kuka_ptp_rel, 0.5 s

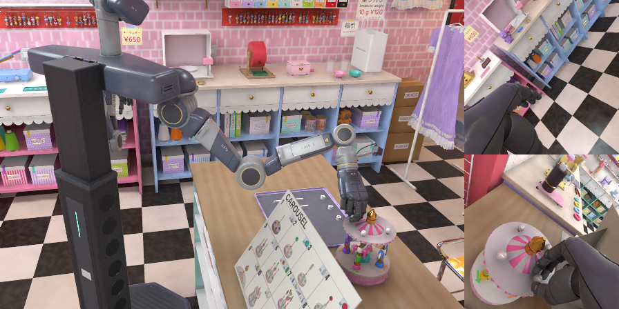R joints 69 55 -12 57 -27 -102 70, 230 -747 172, 0 0 -100, -76 -65 0, 8, tips 15 35 125, 24 58 126, 6 58 126, -10 40 66, -22 39 59. L joints 21 27 11 122 1 -112 -9, 410 368 219, 0 0 -100, -92 -39 1, 96, tips 15 12 123, 21 -106 124, 4 -106 125, -13 -107 122, -28 -104 102. Torso joints 616. Base. Camera -817 -964 858, 76 47 -44, 54 -84 3

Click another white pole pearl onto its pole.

R: PTP_REL {A1 -0.10, A2 0.43, A3 0.05, A4 0.07, A5 -0.04, A6 -0.44, A7 -0.23}
R: GRIP(0.0)
R: SET_thumb({thumb_x 0.1, thumb_y 2.4, thumb_z -0.6})
R: SET_index({index_x -0.8, index_y -2.1, index_z -0.5})
R: SET_middle({middle_x 0.0, middle_y -0.9, middle_z -0.2})
R: SET_ring({ring_x 0.1, ring_y 0.5, ring_z -4.5})
R: SET_little({little_x 0.9, little_y -0.1, little_z -2.2})
